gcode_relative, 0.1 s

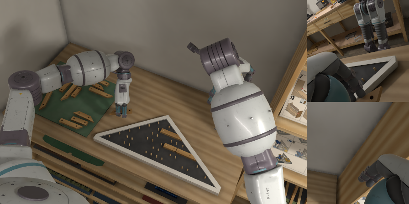R 717 61 569, 0 0 -100, 100 0 0, 119, tips 21 -14 152, 30 130 154, 6 130 155. L 595 510 88, -1 0 -100, 53 84 0, 19, tips 21 -37 153, 33 -77 155, 9 -77 154. Base. Camera 54 -342 1391, 41 48 -78, 78 -62 3

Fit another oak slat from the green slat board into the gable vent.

T2 G91 G1 X7.3 Y-24.3 Z-1.3 A-0.2 B0.3 C-5.6 S3.8
